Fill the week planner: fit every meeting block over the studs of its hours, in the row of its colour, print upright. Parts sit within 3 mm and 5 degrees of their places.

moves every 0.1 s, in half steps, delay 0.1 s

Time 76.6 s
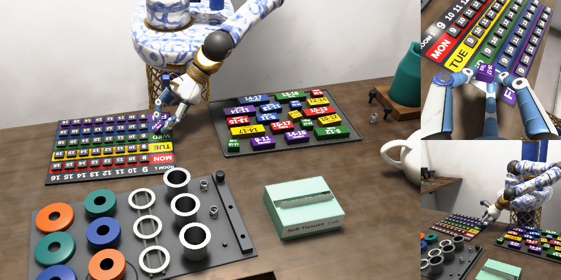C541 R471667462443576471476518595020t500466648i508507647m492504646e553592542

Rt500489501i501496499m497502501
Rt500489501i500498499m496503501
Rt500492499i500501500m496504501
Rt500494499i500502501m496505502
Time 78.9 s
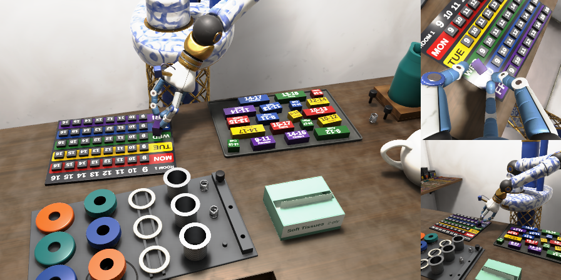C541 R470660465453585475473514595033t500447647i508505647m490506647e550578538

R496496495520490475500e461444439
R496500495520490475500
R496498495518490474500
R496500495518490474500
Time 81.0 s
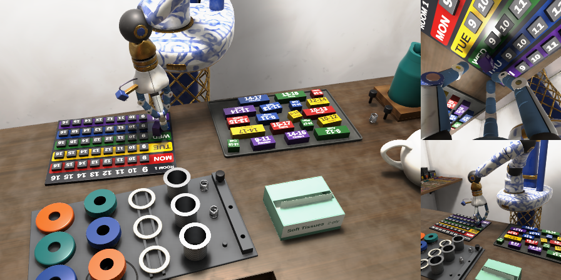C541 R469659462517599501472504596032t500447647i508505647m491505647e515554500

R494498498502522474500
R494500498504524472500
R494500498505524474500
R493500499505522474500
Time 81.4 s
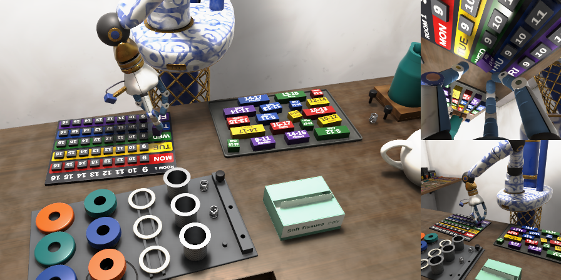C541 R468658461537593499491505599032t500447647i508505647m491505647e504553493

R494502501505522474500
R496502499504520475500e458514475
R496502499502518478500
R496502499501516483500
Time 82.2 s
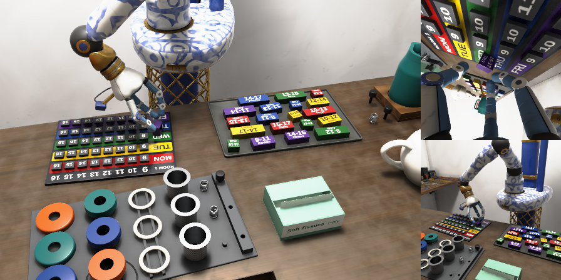C541 R467658461561579491516499599032t500447647i508505647m491505647e488556485

hold
hold
R499504502497500500500
R499510502
R500516500497500500500
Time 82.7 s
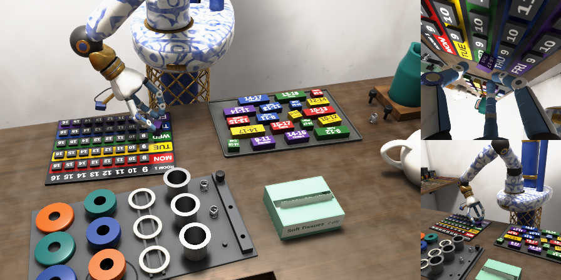C541 R467658461561579490517499599032t500447647i508505647m491505647e488556485

R500520500
R502520501
R502518501
R500512500
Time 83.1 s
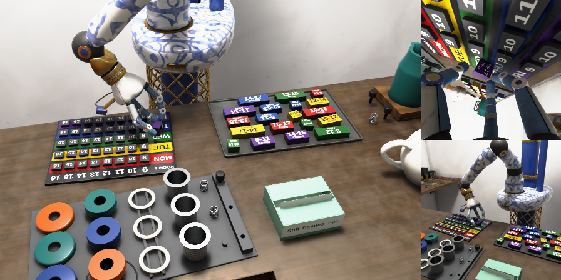C541 R467663461561579489517501599032t500447647i508505647m491505647e487559483

R498506499
R500504500
hold
hold
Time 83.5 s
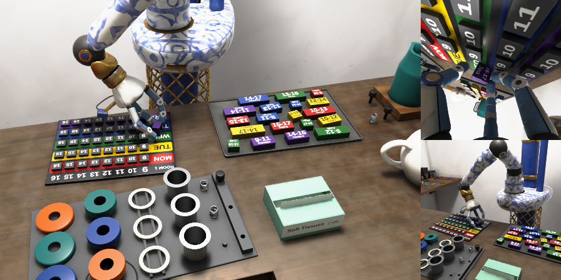C541 R467665461561579489517501599032t500447647i508505647m491505647e487560482

hold
Rt500509500
hold
Rt500509500
Rt500507500
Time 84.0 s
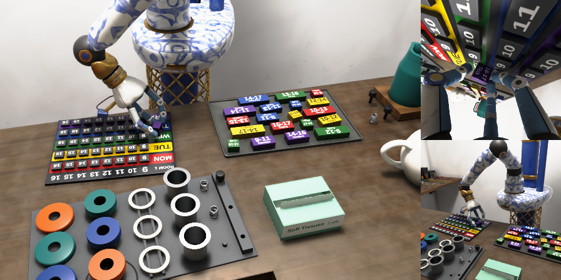C541 R467665461561579489517501599027t500455647i508505647m491505647e487560482

Rt500507500
Rt500507500
Rt500507500
Rt500507500
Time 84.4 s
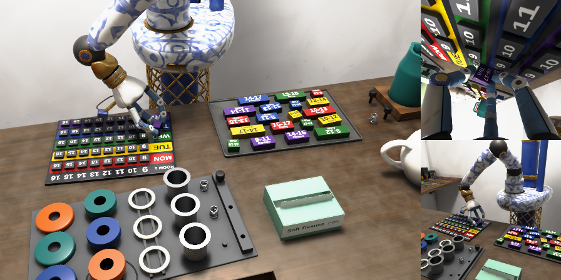C541 R467665461561579489517501599023t500462647i508506647m491505647e487560482

Rt500508499i501498499m501499500
Rt500509498i502497499m501497499
Rt500510497i503496499m501496499
Ri502495499m501494499
Rt500510497i501494499m502493498
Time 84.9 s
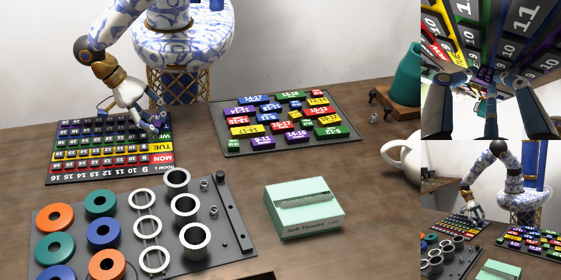C541 R467665461561579489517501599022t500465647i509507647m491507647e487560482

R500498500501498506500
R500496500500498513500e530494511
R506494499503498522500
R507492498502496530500
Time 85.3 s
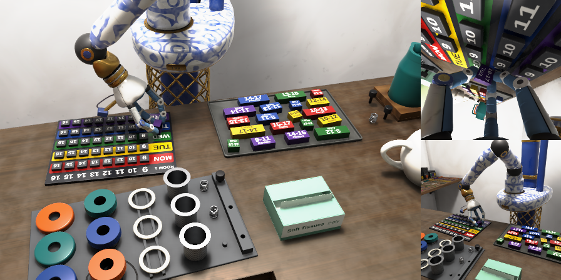C541 R467665461559580490516501599021t500466647i510506647m492506647e490559483

R506494499502496527500
R503496500501498521500
R504496498501498518500
R506496499501498518500
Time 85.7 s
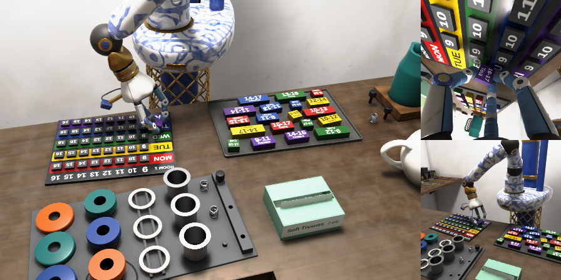C541 R468664461543590492513502599021t500465647i510506647m492506647e501556489

R506498499501498518500
R504498498501498518500e543506523
R503498500502498520500
R504500501502498520500
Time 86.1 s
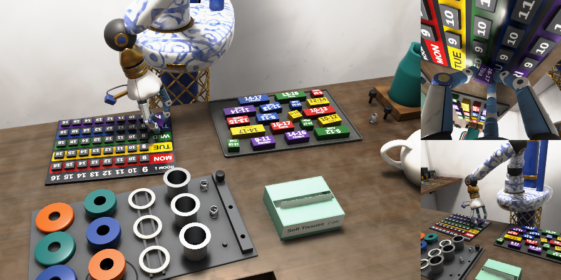C541 R468664460529595494512503599021t500465647i510506647m492506647e510556494

R504500501500496520500
R506500499500496520500
R504498498501498518500
R504498498501498518500
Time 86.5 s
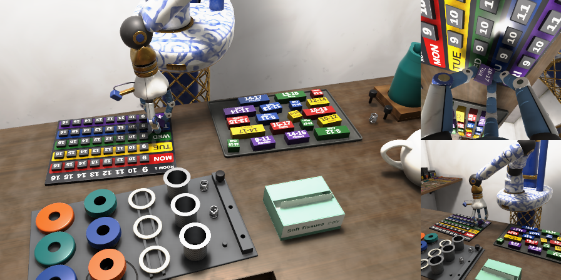C541 R469664461515599496509503600021t500465647i510506647m492506647e518557500

R504500501501498518500
R504500501500498520500
R506500499499498517500
R506502499499498517500
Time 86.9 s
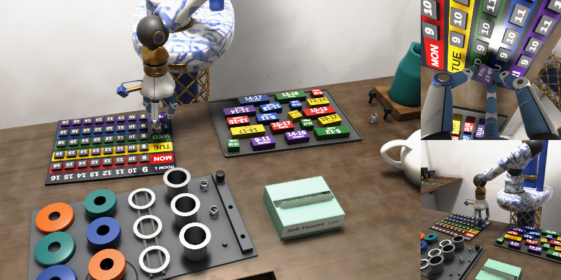C541 R469664460499600497507503600021t500465647i510506647m492506647e526560506

R503502500500498520500
R504500501500498520500
R504502501501498518500e535532527
R504502501501498518500
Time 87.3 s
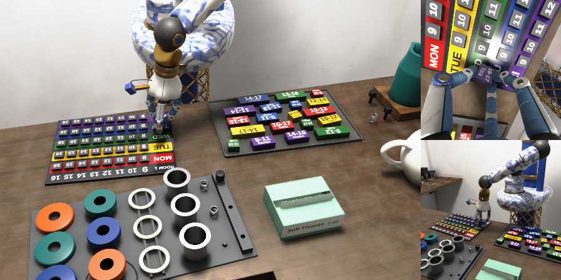C541 R470664460486599497505504600021t500465647i510506647m492506647e533564511

R504502501501498518500
R504502501499498517500
R504504498498498519500
R506504499500496520500
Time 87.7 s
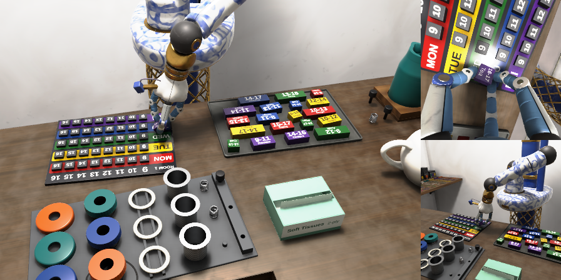C541 R471664461471596497503504600021t500465647i510506647m492506647e540571517

R506504502500496526500
R504506501499496530500
R506506499498496529500
R504506501499498524500
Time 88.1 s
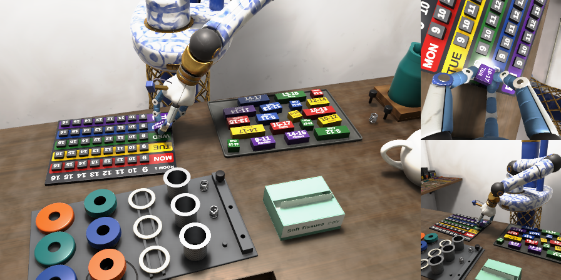C541 R471665461453588496499504600021t500465647i510506647m492506647e546582525

R503504502501498518500
R502504501500498513500
hold
hold
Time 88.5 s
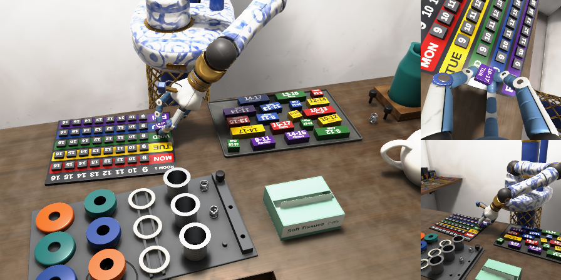C541 R472666461441581495497504600021t500465647i510506647m492506647e550592530

hold
R500500500t500491501i497498500
hold
Rt500490501i497498500
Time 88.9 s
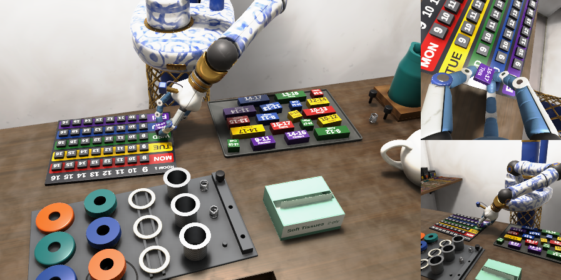C541 R472666461440580495497504600023t500461648i509505647m492504646e550592531

Rt500492500i499499500
Rt500493499i501500499
Ri501501500
Rt500499499i501501500
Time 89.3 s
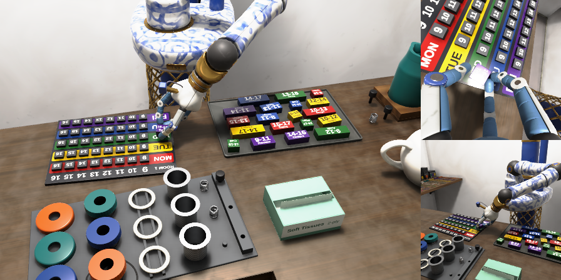C541 R472666461440580495497504600028t500451648i508504647m493500645e550592531

Rt500501499
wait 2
R500500503
R499498507
R499498507
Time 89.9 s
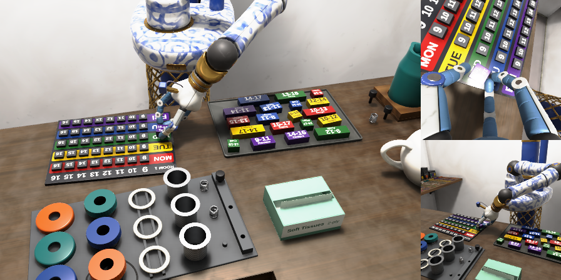C541 R472666461440580495497504600028t500451646i508505647m493500645e550592531

R499496504
R499490504
R499482502
R500476500501500493500e496482495
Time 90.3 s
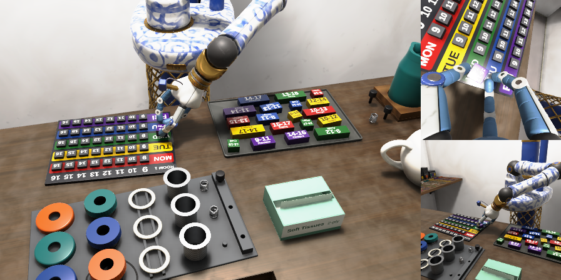C541 R472665462440580495497504600028t500451646i508505647m493500645e550591532

R498476499501500486500e491460485
R496482499503500477500e484436475
R496488499505498471500
R496492499505498468500
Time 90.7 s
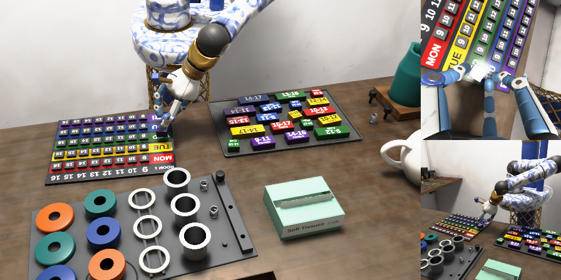C541 R472660462452588496497503600028t500451646i508505647m493500645e548583529

R496496499503498470500
R494500498503498470500
R494500498505498468500
R494500498505498468500
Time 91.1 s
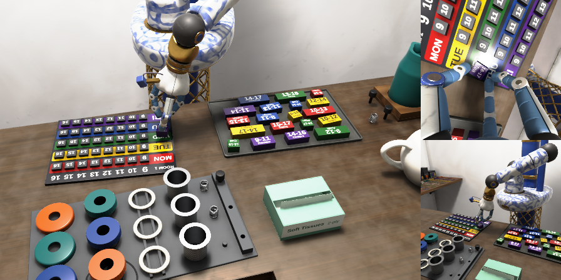C541 R471660462474597497496502600028t500451646i508505647m493500645e539567519

R494502498503500470500
R495502496502500474500
R497500498503498480500e468484470
R498498499503498487500
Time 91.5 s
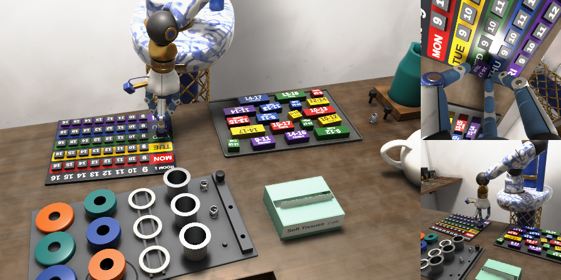C541 R471660461495600499495501600028t500451646i508505647m493500645e528558509

R497500500501500493500
hold
hold
R500498500
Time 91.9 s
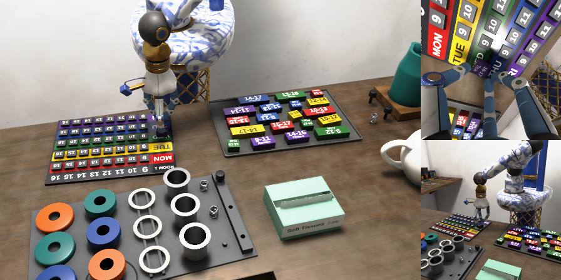C541 R471661461500600499494501600028t500451646i508505647m493500645e525557506

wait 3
R500500500t500510500i505503500m495507501
hold
Rm494507501
hold
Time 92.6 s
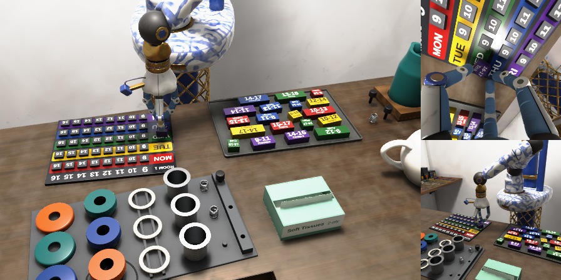C541 R471660461500600499494501600028t500458647i511506647m491504646e525557507

hold
hold
hold
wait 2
R502502494498512499500
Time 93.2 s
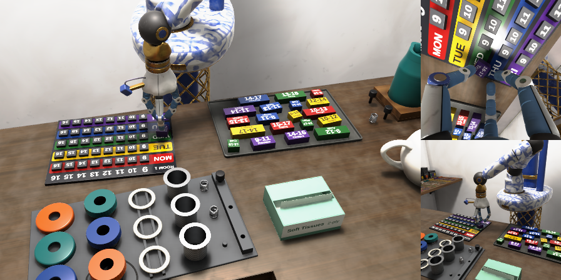C541 R471660461500600499494501600031t500461646i513507647m487508646e525557507

R504506488498524499500
R502514491500518497500
R500522497
R500522500500500500500
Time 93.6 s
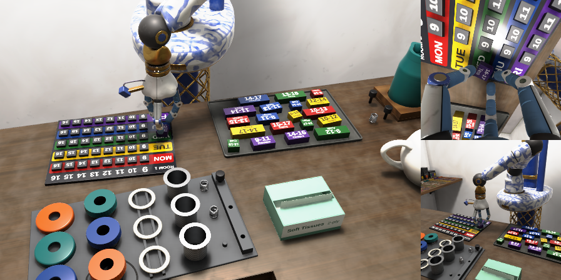C541 R471663459501600499506501600031t500461646i513507647m487508646e524558505

R500516500
R500510500
R500506500
hold
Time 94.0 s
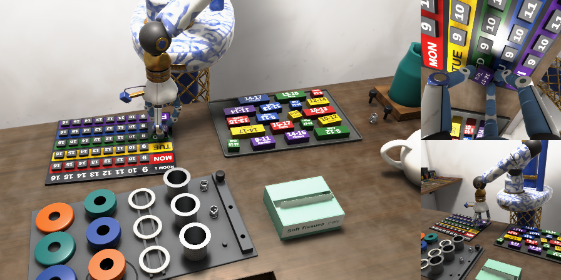C541 R471666459501600499506501600031t500461646i513507647m487508646e524560503

hold
hold
Rt500505500i498499500m502499500
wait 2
Rt500504500
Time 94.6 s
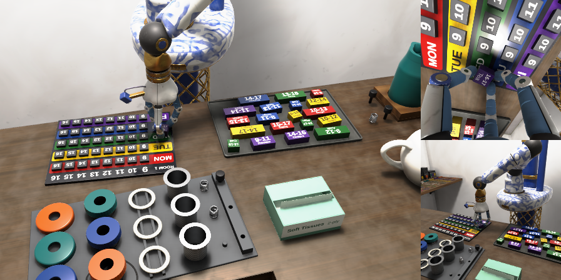C541 R471666459501600499506501600027t500464647i513507647m488508646e524560503

Rt500506500i499499499m501498500
Rt500508499i498498498
Rt500508499i498497498m501496500
Rt500508498i498496498m502495500
Rt500507497i498495498m502494499
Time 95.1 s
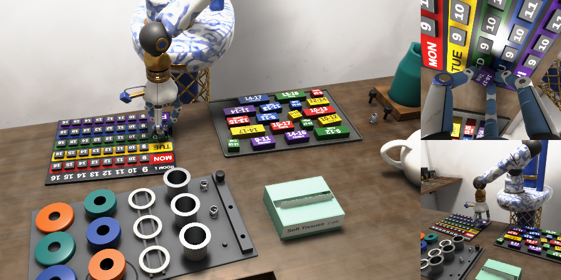C541 R471666459501600499506501600026t500466647i512508647m488508647e524560503

hold
hold
hold
R500488500
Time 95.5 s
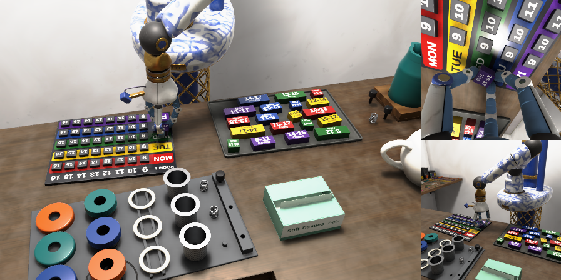C541 R471666459501600499506501600025t500466646i511508646m488507648e524560503

R498474499
R497464498500496500500
R492456494500486500500e496480512
R479454481500464500500e482480496
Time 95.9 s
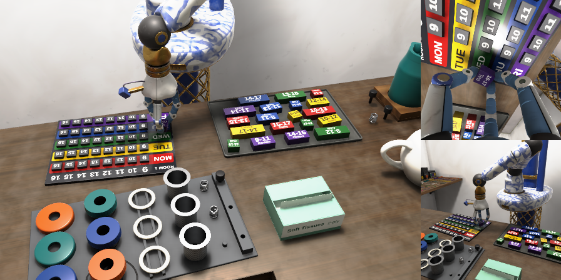C541 R471662459501600499506501600025t500466646i511508646m488507648e524557505

R465460470500440500500e465478480
R451472465503422500500
R443482466503412500500
R439488468500406500500
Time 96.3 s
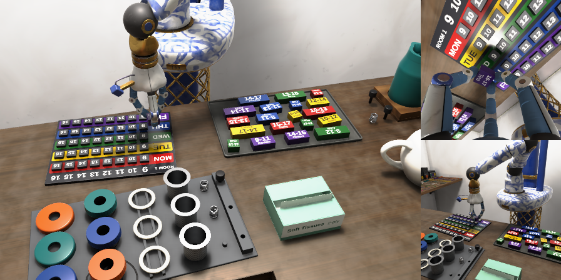C541 R463653454502600500463501593025t500466646i511508646m488507648e517553502

R440492473498406499500e441488469
R439496480500406500500
R438500485500406500500
R436500491500406500500
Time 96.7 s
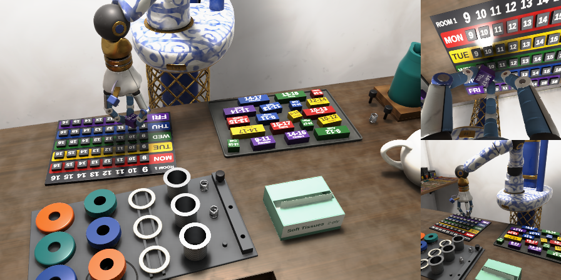C541 R450651448501600501411501545025t500466646i511508646m488507648e503550495

R435498495500406500500e441488484
R435498502500406500500e443488489
R434500507500406500500e441484492
R433500514500406500500e438482498
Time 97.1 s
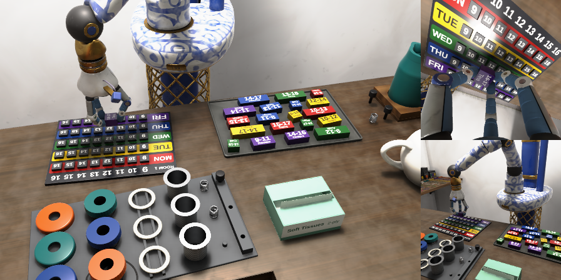C541 R435651447500600502403501475025t500466646i511508646m488507648e489547491

R432502518500406500500e438482502
R432506526500406500500e435484505
R431512530500406500500e434486507
R434518532499410502500
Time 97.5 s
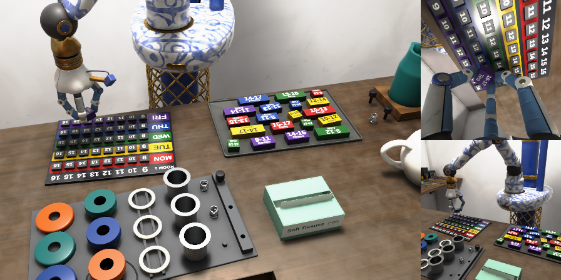C541 R420652452499600501445501417025t500466646i511508646m488507648e474543491

R440524534499420502500
R451524530502436501500
R464524523502454501500
R482518514500474500500
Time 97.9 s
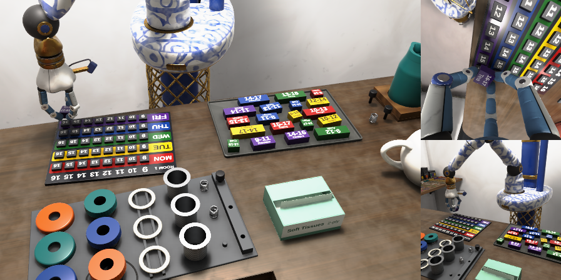C541 R407657459498600500502500400025t500466646i511508646m488507648e460542493

R492512507500490500500
R499508502500496500500
R500504500
hold
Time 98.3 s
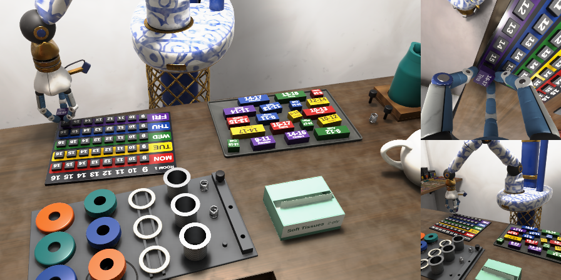C541 R404660461498600500515500401025t500466646i511508646m488507648e456542493

R500500500
hold
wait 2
R500506500498500503500
R502512501497498508500
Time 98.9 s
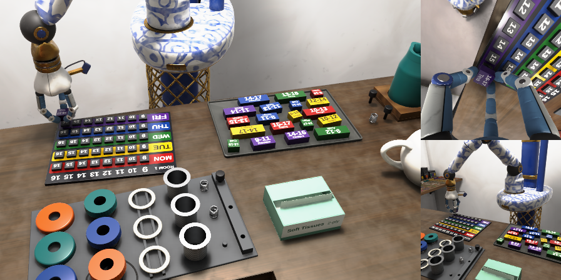C541 R404660461498600500515500401025t500466646i511508646m488507648e456543493

R503514500
R500514500499500502500
R498512499
R500508500
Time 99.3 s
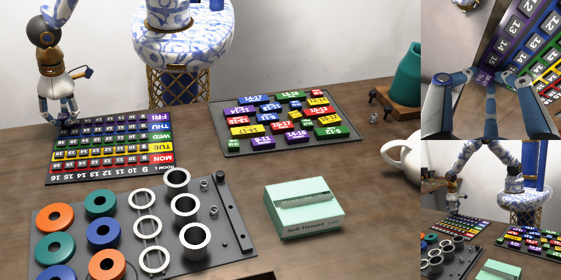C541 R404664461495600498515499401025t500466646i511508646m488507648e456543493

R502506501
R500508503
hold
R500502500
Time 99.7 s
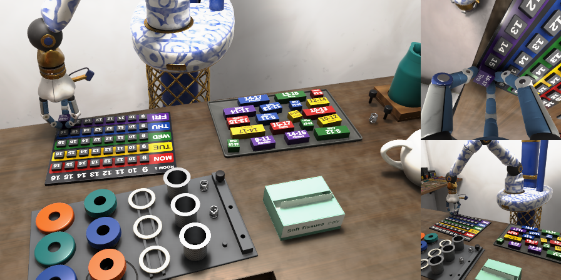C541 R404665461495600498515499401025t500466646i511508646m488507648e456544492

hold
hold
Rt500497500i506503499m494504500
Rt500496500m494503499
Rt500495500i506503499m494503499
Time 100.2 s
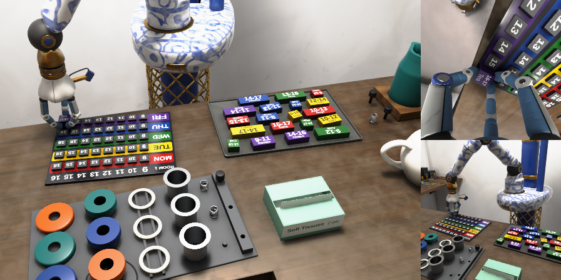C541 R404666461495600498516499401025t500466646i511508646m488507648e455544492

Rt500498500i507504500m493503500
Rt500501500i504502501m497502500
hold
Rt500502500
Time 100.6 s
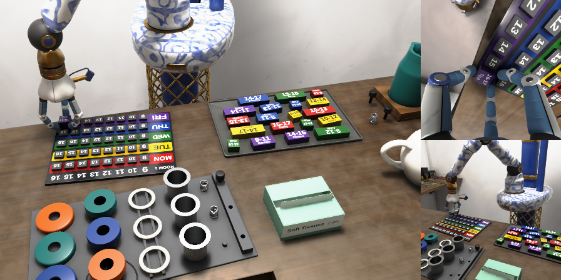C541 R404666461495600498515499401039t500462646i519512645m481511647e455544492

Ri500499501
hold
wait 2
R500486500
R500472500
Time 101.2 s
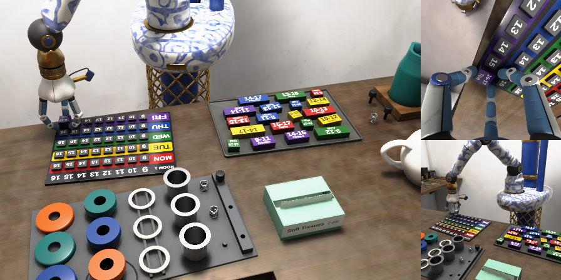C541 R404665461495600498515499401039t500464646i520511647m480512647e455544492

R506462502500496500500
R518458504500488500500e522472520
R547462511500466500500e531462532
R581472520501442498500
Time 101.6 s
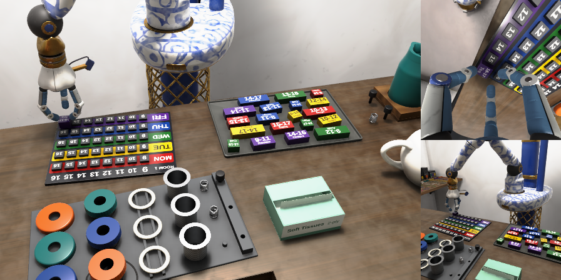C541 R407657462495600497523499403039t500464646i520511647m480512647e459539496

R606484527501426498500
R619494529503416500500
R625498532503410500500
R627498533504410498500
